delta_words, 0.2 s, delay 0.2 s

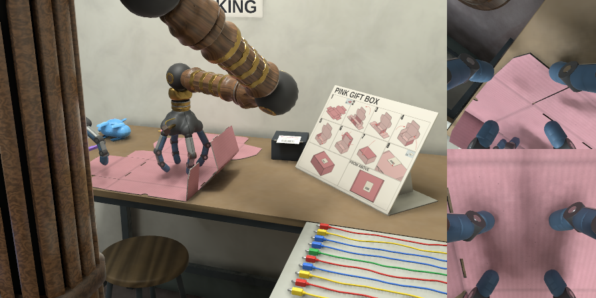R -136 584 1591, 0 100 0, -41 1 91, 90, tips 0 -54 179, 55 0 179, 0 55 179, -54 0 179. L -418 570 1547, 48 83 -26, -73 55 40, 90, tips 0 55 179, 55 0 179, 0 -54 179, -55 0 179. Base. Camera 626, 0 32 95, 100 1 0

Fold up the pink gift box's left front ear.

R left 1 down 32 near 1 tipaway 0 close 1i500500499m500500499r500501501 L right 10 down 16 near 5 tipaway 0 close 1t500500500i500500500m500500500r500500500 B500500500
